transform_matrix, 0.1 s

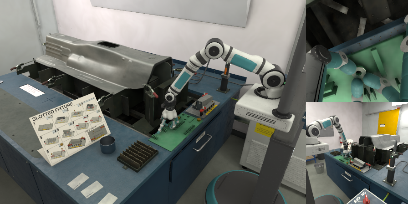R 583 228 12, 1 0 -100, -98 -21 -1, 16, tips 0 -16 133, 102 -33 138, 10 15 133, -9 12 132, -103 -34 138. Base. Camera -166 1357 996, 54 -68 -50, -78 -62 0
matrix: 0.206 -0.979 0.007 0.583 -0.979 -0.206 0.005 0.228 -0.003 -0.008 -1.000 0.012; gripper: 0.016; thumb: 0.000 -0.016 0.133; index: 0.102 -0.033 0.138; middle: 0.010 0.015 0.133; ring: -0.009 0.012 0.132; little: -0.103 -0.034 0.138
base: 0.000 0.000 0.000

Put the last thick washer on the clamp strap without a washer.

matrix: 0.207 -0.978 0.007 0.583 -0.978 -0.207 0.001 0.228 0.000 -0.007 -1.000 0.020; gripper: 0.002; thumb: 0.000 -0.013 0.130; index: 0.103 -0.034 0.137; middle: 0.008 0.011 0.130; ring: -0.010 0.012 0.132; little: -0.103 -0.034 0.137
